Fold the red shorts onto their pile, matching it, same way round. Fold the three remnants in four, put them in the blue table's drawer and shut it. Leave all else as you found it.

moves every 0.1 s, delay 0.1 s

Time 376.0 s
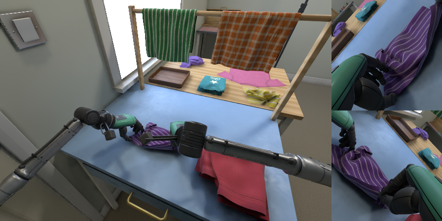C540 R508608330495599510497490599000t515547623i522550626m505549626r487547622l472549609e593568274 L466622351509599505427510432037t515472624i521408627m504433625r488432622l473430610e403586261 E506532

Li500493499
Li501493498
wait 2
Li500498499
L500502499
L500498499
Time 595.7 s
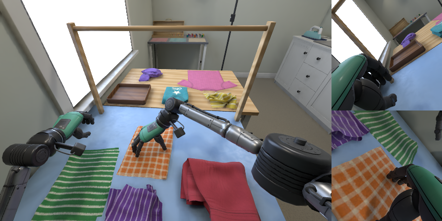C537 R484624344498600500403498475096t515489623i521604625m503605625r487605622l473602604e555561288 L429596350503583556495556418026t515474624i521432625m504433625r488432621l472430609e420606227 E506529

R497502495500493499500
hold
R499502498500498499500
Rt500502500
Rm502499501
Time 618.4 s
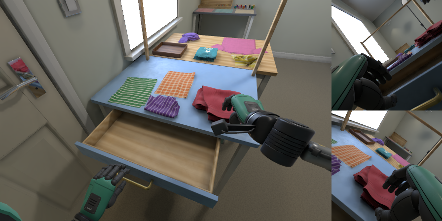C544 R547587331495590544512457589040t515519624i521574625m504574625r487575622l473577609e618560240 L463621300528565571476576440029t515475625i521431625m504431625r488431621l473429609e415570183 E514536

L502473535494500502500
L502472535494500502500
L502473535494501502500
L502479538495501501500
L501485541495500499500
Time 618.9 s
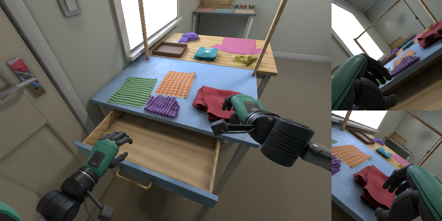C544 R547587331495590544512457589040t515519624i521574625m504574625r487575622l473577609e618560240 L465608319527573562472568432029t515475625i521431625m504431625r488431621l473429609e410581195 E514536

L501488543494500498500
L502487543494501498500
L501487542495501498500
L501488539495501497500
L500492524
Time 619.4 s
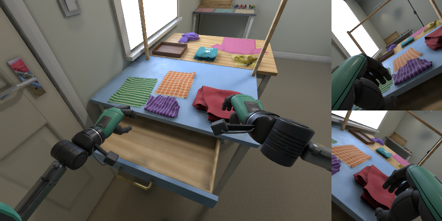C544 R547587331495590544512457589040t515519624i521574625m504574625r487575622l473577609e618560240 L466601342531579554473561426029t515475625i521431625m504431625r488431621l473429609e405593222 E514536

L500497508
hold
hold
hold
hold
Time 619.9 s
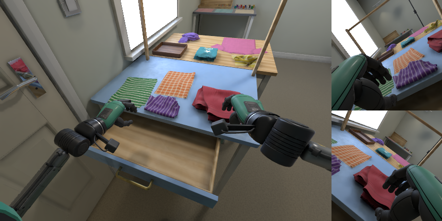C544 R547587331495590544512457589040t515519624i521574625m504574625r487575622l473577609e618560240 L466600346532579552473560425029t515475625i521431625m504431625r488431621l473429609e404593231 E514536

hold
L500501499
hold
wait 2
B503502500
B511507500
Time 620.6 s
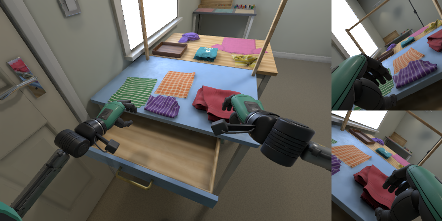C544 R547587331495590544512457589040t515519624i521574625m504574625r487575622l473577609e618560240 L466600346532579552473560425029t515475625i521431625m504431625r488431621l473429609e404593230 E514536

B520513500
B526517501
B527517501
B521513500
B510506500
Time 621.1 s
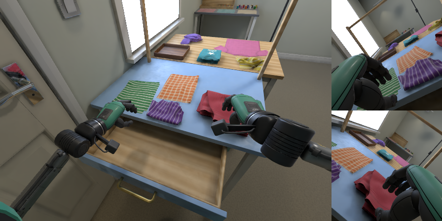C544 R547587330495590544512457589040t515519624i521574625m504574625r487575622l473577609e618560239 L466601345532579552474560425029t515475625i521431625m504431625r488431621l473429609e404593229 E514536

hold
hold
hold
hold
hold
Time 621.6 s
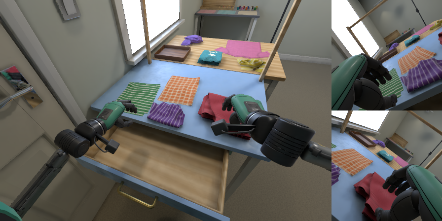C544 R547586331495589544512456589040t515519624i521574625m504574625r487575622l473577609e617560241 L466600346532579552473561425029t515475625i521431625m504431625r488431621l473429609e404593231 E514536

hold
hold
R487501501498500501500t500498500i500502500m500502500r500502500l500502500 L505501505494503502500t500501500i500499500m500499500r500499500l500499500
R474504505496500502500t500493500i500507500m500507500r500507500l500506500 L510504512488505504500t500507500i500493500m500493500r500493500l500493500
R469505508495500502500 L510506516486505505500t500512500i500488500m500488500r500488500l500488500
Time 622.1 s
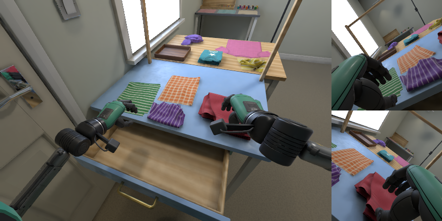C544 R545587331494590543513458590040t515519624i521574625m504574625r487575622l473577609e616561242 L467601347532581549471558423029t515475625i521431625m504431625r488431621l473428609e402593234 E514536

R469505507495500502500l500505500 L510505515486506505500t500511500r500489500
R469504505496500502500l500502500e478507526 L511504513486506505500
R469504504496500502500e477505525 L511504513486506505500
R470504505496500502500e476506523 L511505513486506504500
R471505507496501502500e476506520 L510505513487505504500
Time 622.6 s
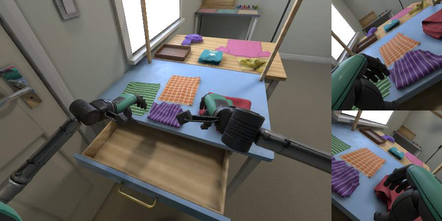C544 R528590334491593535514467593053t515512624i521581625m504581625r487582622l472584609e605566256 L473605353527594522458532415053t515487625i521419625m504419625r488419622l473417609e400588257 E514536

R478511509496501502500 L508505509492503503500
R485516511497500502500 L506504505
R489519512498500502500 L504505503
R490518512499500502500 L504505503
R490519513498500502500 L505505503
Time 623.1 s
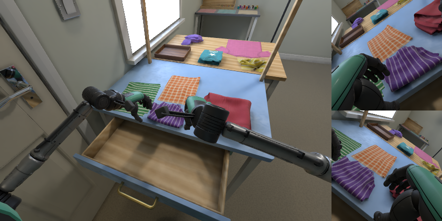C544 R517597339488595529516473595054t515512624i521581625m504581625r487582622l472584609e594570263 L477608357524597508453519414053t515487625i521419625m504419625r488418622l473417609e404587267 E514536

R490519514498500502500 L504505504
R489519513498501502500 L504506504
R489519512498501501500e487503507 L504506503
R489519512498500501500 L504505503
R490517512499500502500 L504505503
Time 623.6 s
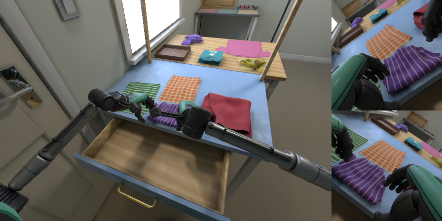C544 R511608346485596525518478596054t515512624i521581625m504581625r487582622l473584609e587573266 L479611359524597509452520414053t515487625i521419625m504419625r488418622l473417609e406588268 E514536

R494511507 L503503502
hold
R500499500500500500500
hold
hold
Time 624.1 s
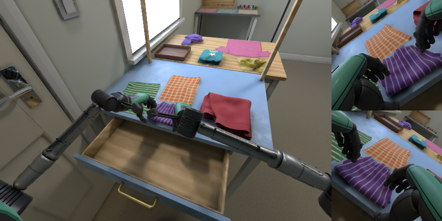C544 R508613349484596523518480596054t515512624i521581625m504581625r487582622l473584609e583574267 L480612360524597509453520414053t515487625i521419625m504419625r488418622l473417609e407589269 E514536

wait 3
R500499500 L499499500
hold
L500499500
hold
hold
R501505501 L501505501
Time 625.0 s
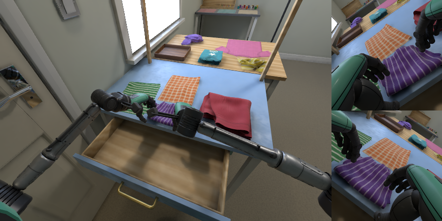C544 R508612349484596523518480596054t515512624i521581625m504581625r487582622l473584609e583574267 L480612360524597509453520414053t515487625i521419625m504419625r488418622l473417609e407588269 E514536

R501511502 L501511502
R501514503 L501514503
R501513503 L501513503
R501510502 L501511502
R501508500 L500508500
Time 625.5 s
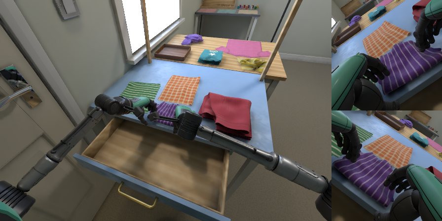C544 R508618351484596523518480596054t515512624i521581625m504581625r487582622l473584609e582576266 L480618361524597509453520414053t515487625i521419625m504419625r488418622l473417609e409590268 E514536

R500506500 L500506500
R500506500 L500506500
hold
R500501500
hold
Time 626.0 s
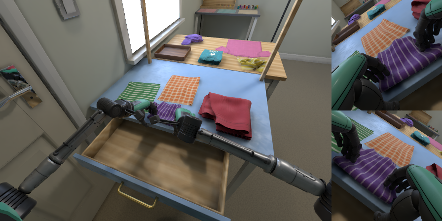C544 R508621351484596523518480596054t515512624i521581625m504581625r487582622l473584609e582577266 L480621361524597509453520414053t515487625i521419625m504419625r488418622l473417609e409590268 E514536

hold
R499500498t500506500i500494500m500494500r500494500l500495500 L499500498t500492500i500506500m500506500r500506500l500505500
R498500497501500500500t500512500i500489500m500489500r500489500l500489500 L499500497501500499500t500487500i500511500m500511500r500511500l500511500
R498499497502501500500t500512500i500488500m500488500r500488500l500489500 L499500496502500498500t500486500i500512500m500512500r500512500l499511500
R498499496503501500500t500510500i500489500m500489500r500489499l500489500 L499500496502499499500t500496500i500505500m500505500r500506500l499506500
R498500496504501499500t500502500i500495500m500495500l500496500 L499500496503499499500t500494498i500503499m500502499r500506500l500506500
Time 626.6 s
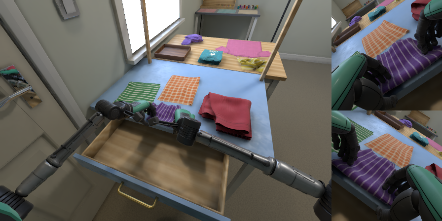C544 R508621350484595525519478596032t515523624i521570625m504570626r487571622l472573609e581577265 L480621360526596511453522414030t515475625i521430625m504430626r488429622l473427609e408591266 E514536

R498501496504501499500t500502500i500497500m500497500l500496500e501500499 L499500496503500498500t500499500i500502500m500502500r500502500l500502500
R497500496504501500500t500502500r500499500 L499500496503500498500t500497499i500502500m500501500r500505500l500506500
R498499497504501500500t500503500i500499500 L499500496504499498500t501492498i500505499m500503499
R498500496504501499500t500501500i500498500m500498500r500496500l500495500 L499500496504499497500t500499500i500501500m500502500r500501500l500502500
R499500496505501499500t500507499i500494499m500496499r500493500l500493500 L499500496504499497500t500499500i500501500m500501500r500503500l500502500
